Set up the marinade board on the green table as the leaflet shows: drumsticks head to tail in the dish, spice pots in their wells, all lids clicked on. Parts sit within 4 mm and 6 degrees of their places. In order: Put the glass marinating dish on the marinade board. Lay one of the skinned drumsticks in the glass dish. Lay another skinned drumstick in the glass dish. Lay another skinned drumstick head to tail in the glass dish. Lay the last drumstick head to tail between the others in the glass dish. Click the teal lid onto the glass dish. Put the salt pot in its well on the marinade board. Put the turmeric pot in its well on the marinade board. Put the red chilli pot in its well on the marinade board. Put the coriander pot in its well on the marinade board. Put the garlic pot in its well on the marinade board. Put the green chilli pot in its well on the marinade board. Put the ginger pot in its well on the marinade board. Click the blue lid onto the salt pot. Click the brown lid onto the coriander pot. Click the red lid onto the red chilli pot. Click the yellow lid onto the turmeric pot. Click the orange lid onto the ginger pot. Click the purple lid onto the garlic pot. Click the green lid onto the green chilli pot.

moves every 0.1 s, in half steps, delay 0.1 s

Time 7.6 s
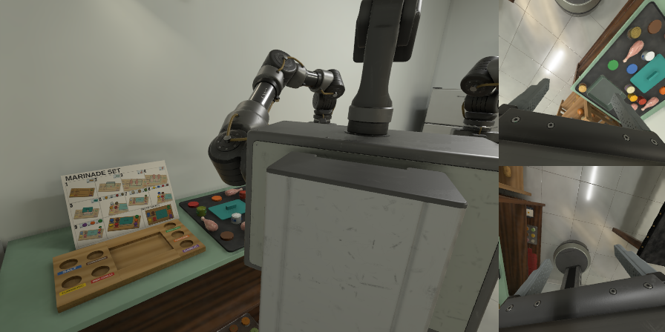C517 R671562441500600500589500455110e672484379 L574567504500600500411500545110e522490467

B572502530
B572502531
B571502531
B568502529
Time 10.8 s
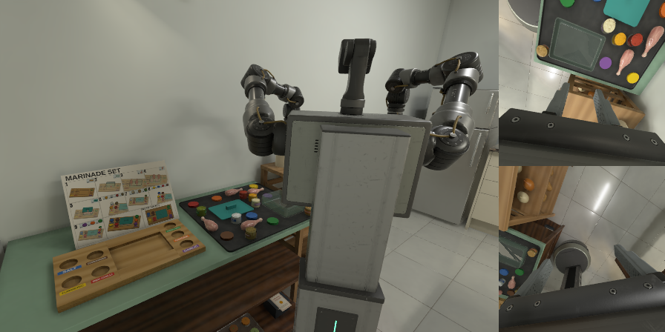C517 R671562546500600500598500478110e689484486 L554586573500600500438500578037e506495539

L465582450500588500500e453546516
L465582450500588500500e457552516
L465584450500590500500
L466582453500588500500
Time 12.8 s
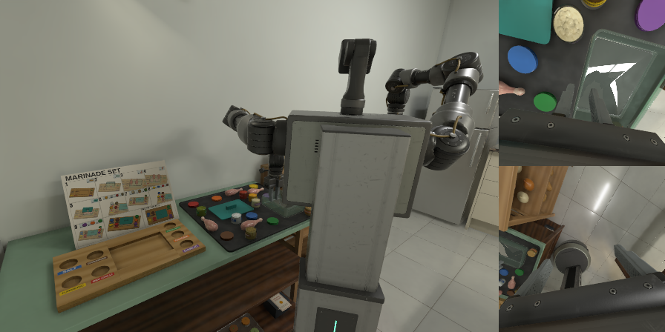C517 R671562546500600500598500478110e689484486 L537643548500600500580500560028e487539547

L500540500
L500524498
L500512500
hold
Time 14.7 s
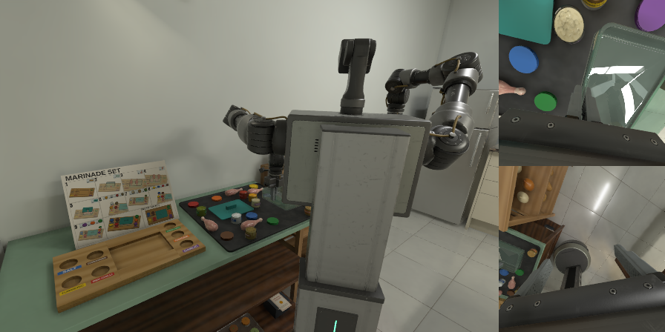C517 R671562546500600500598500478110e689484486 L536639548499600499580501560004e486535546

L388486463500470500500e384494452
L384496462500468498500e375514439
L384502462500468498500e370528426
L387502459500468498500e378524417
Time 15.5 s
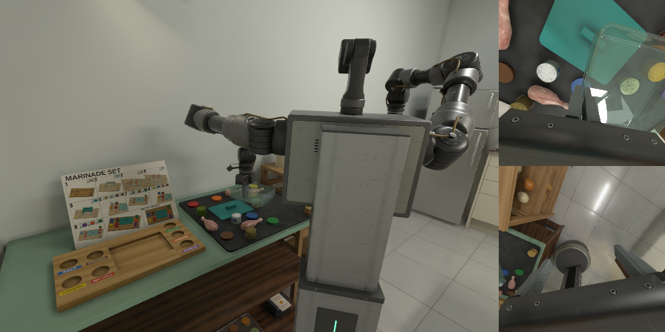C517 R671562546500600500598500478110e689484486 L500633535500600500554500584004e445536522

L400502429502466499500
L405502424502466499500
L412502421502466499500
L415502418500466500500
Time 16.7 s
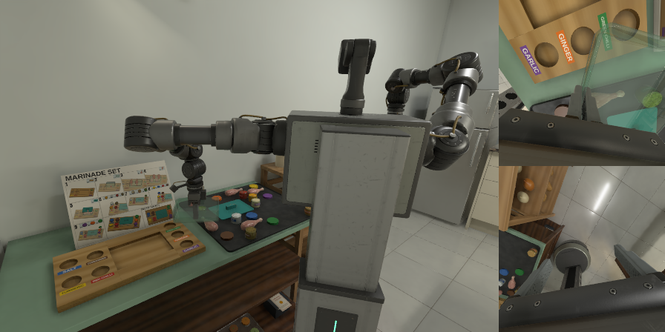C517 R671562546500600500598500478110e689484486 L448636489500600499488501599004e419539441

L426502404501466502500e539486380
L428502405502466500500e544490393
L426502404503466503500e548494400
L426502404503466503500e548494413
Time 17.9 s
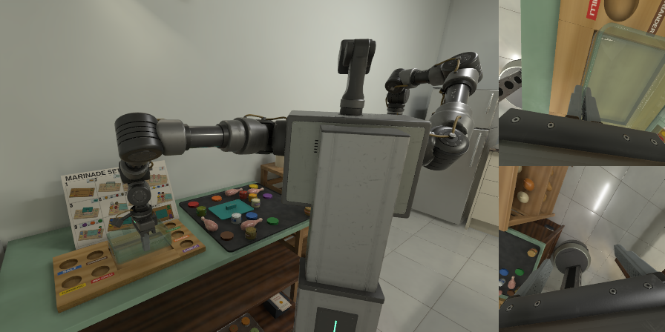C517 R671562546500600500598500478110e689484486 L412643443501600500437501578004e435534402

hold
L500496500503500503500
L500498502
L500508502
L499518504501500504500
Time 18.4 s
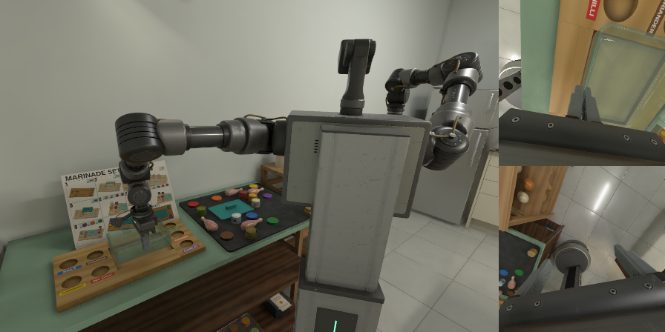C517 R671562546500600500598500478110e689484486 L412643443500600500437500578004e435534401

L500524502
L500522502
L500518502
L500514500
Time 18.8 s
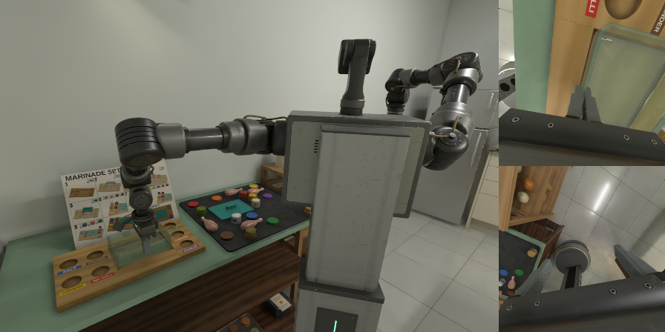C517 R671562546500600500598500478110e689484486 L412648443499600500437500578004e434537403

L502506500
hold
L500498500501500502500
hold
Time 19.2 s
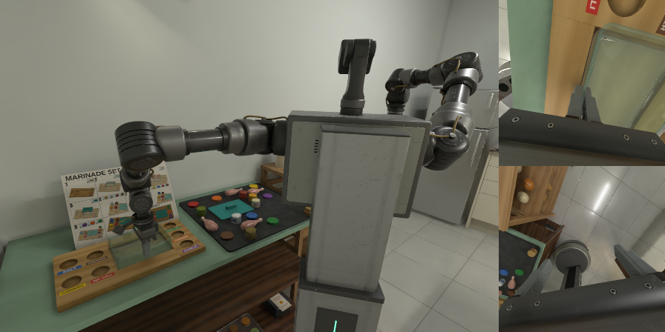C517 R671562546500600500598500478110e689484486 L412650443500600500437500578004e434539403

hold
L500502500500500502516
hold
hold
hold
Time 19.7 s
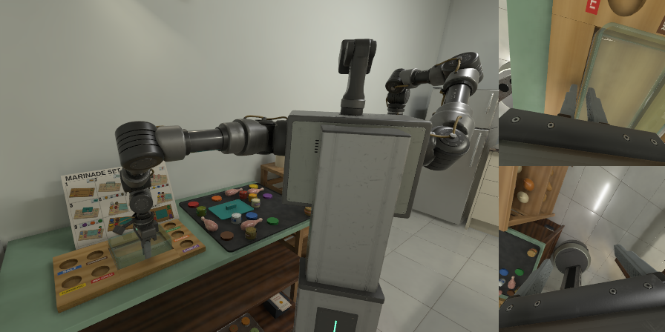C517 R671562546500600500598500478110e689484486 L412650443499600500437500578020e434539403

L500484500
L500454500
L500422498e510428494
L500396498e510384511
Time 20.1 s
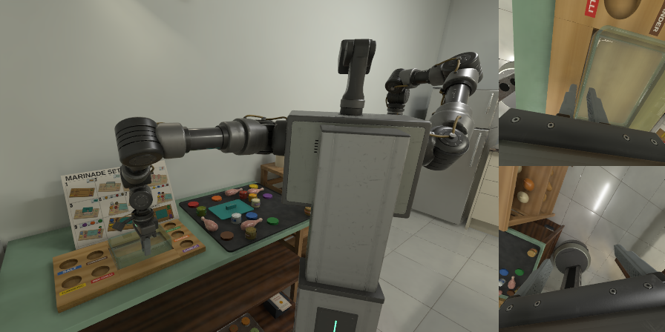C517 R671562546500600500598500478110e689484486 L412645443499600500437499578020e435537402

L512404519500500498500e500390533
L529436558e487428546
L545476595503500497500
L552498609503500497500
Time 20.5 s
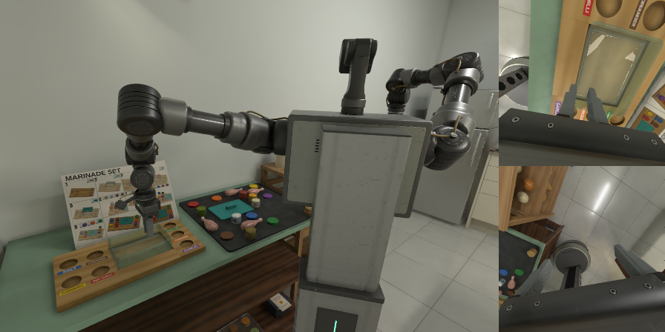C517 R672562546500600500598500478110e689484486 L416629450499600500437499578020e435518407

L554506611503500495517
L556510610
L558508610503500497500e461532587
L556508610503500497500e465536588
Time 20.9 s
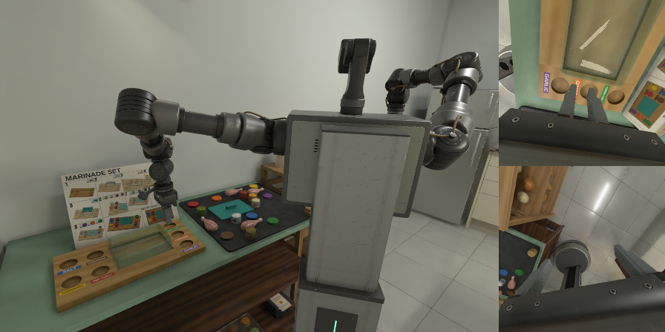C517 R671562546500600500598500478110e689484486 L426630471502600502437500578027e427520421

L554508610503500497500e468536591
L554510611503500497500e472536602
L556510612503500497500e477536606
L556510612503500497500e484540609
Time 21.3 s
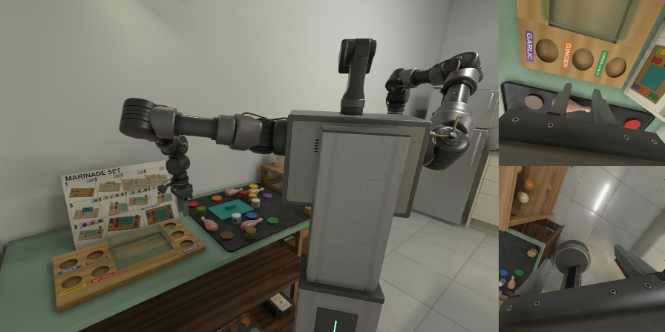C517 R671562546500600500598500478110e689484486 L436632492504600504437500578037e421527438

L556508612503500497500e490542604
L556508612503500497500
L556508612503500497500
L556510610
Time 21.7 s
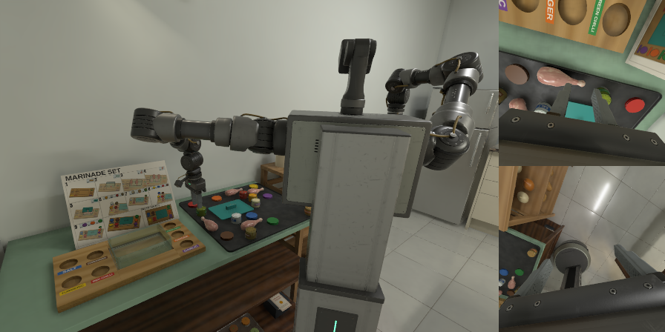C517 R671562546500600500598500478110e689484486 L447634514506600505437500578037e418535459

L556510610503500497500
L556510610
L556508612505500497500
L556508610
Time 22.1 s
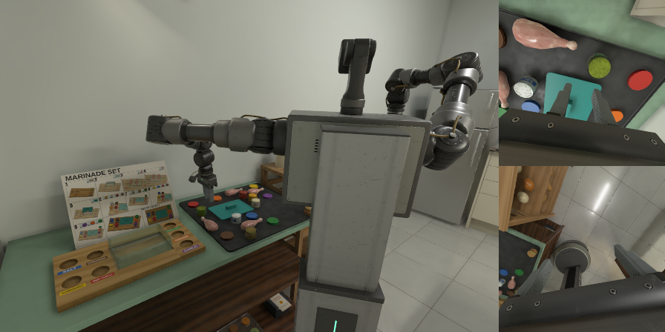C517 R671562546500600500598500478110e689484486 L457636535508599506437500578037e421542480

L556508612503500497500
L558508610503500497500
L558508612e554522593
L556508610504500499500e559518590
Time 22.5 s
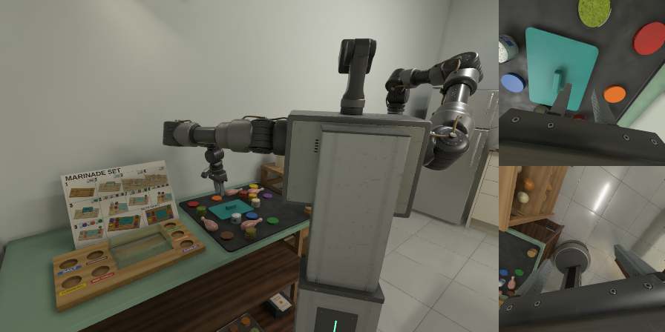C517 R671562546500600500598500478110e689484486 L468637556511599508437500578037e429549499

L556508612504500499500e567514592
L556510610503500497500
L556510612503500497500
L554508611
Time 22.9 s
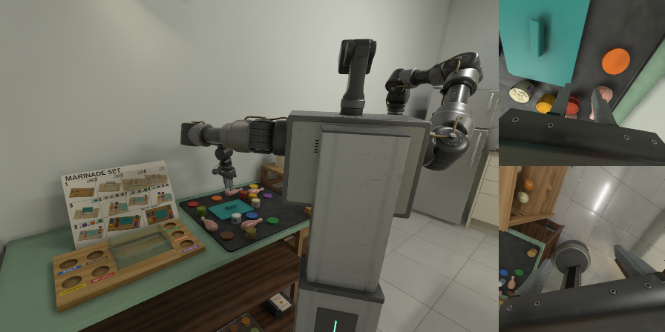C517 R671562546500600500598500478110e689484486 L477639575512599510437500578037e442552517

L554508610504498499500
L556508610505498497500
L550508600
L540506583502500499500
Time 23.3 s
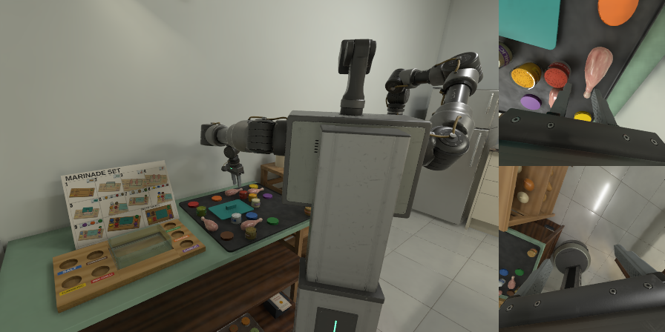C517 R671562546500600500598500478110e689484486 L489641599515598512437500577037e460555533

L526504555
hold
L501500506502500500500
hold
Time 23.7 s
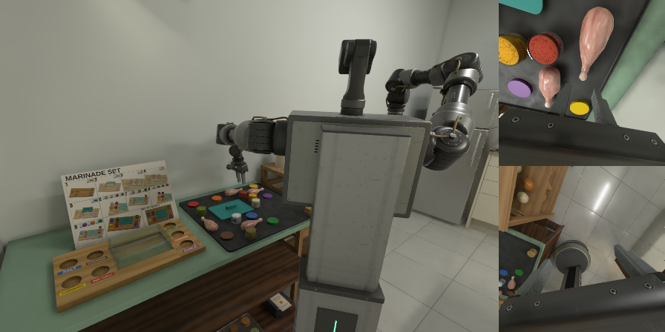C517 R672562546500600500598500478110e689484486 L493642608515598512437500577037e476556542

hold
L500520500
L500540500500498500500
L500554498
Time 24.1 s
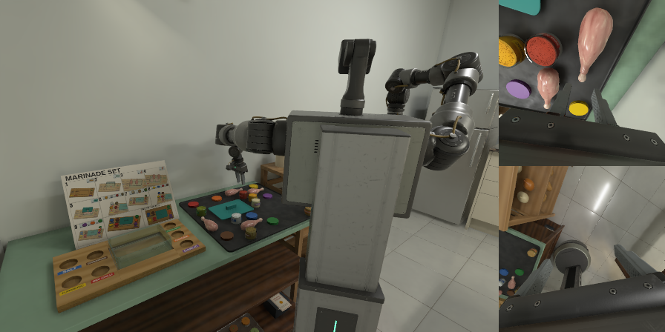C517 R671562546500600500598500478110e689484486 L493644608515598512437500577037e476557542

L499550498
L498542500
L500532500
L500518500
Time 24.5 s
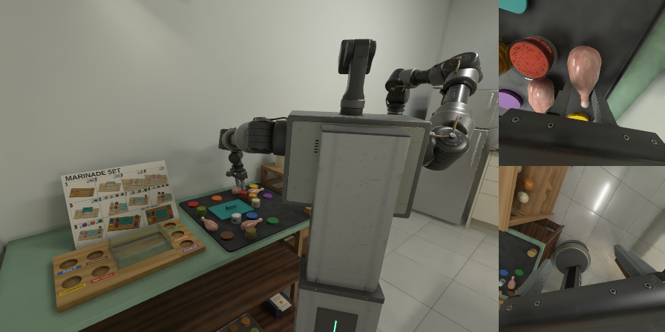C517 R671562546500600500598500478110e689484486 L493652608515598512436500577037e480562542

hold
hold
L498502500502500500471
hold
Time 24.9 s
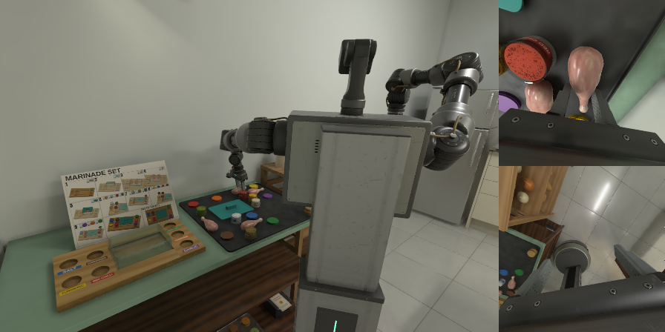C517 R672562546500600500598500478110e689484486 L493654608515598513436500577037e481564542

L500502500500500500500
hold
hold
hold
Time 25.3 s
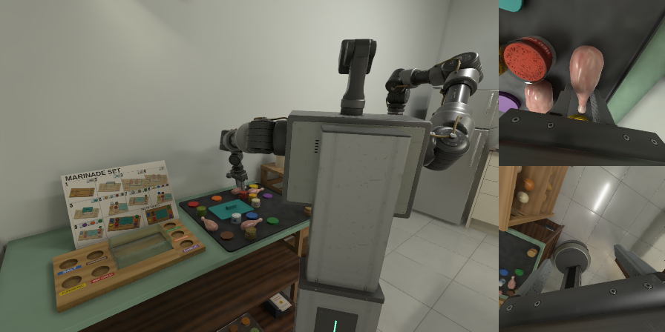C517 R671562546500600500598500478110e689484486 L493654608515598513436500577033e481564542

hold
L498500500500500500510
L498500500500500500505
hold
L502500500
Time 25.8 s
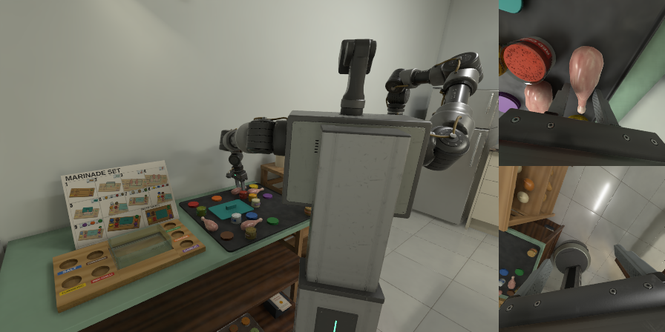C517 R671562546500600500598500478110e689484486 L493654608515598513436500577043e481564542

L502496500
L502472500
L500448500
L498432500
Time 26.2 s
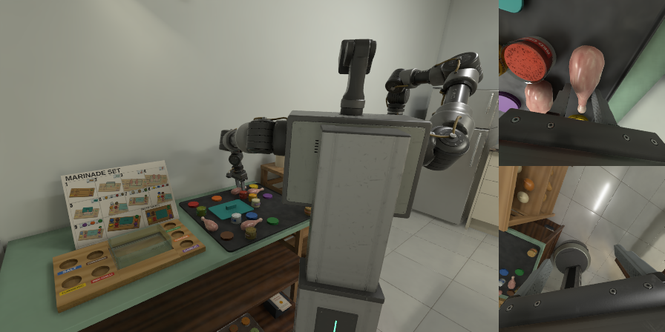C517 R671562546500600500598500478110e689484486 L493653608515598513436500577038e480563542

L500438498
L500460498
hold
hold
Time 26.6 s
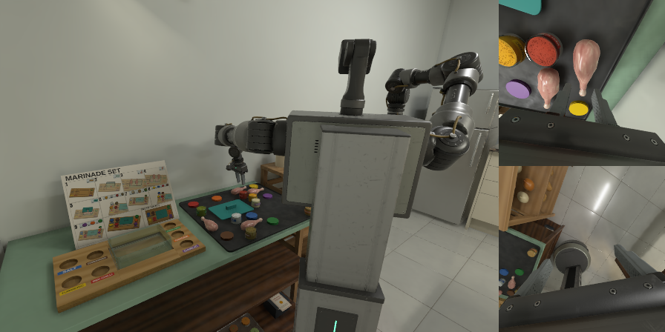C517 R671562546500600500598500478110e689484486 L493642608515598513436499577038e475557541

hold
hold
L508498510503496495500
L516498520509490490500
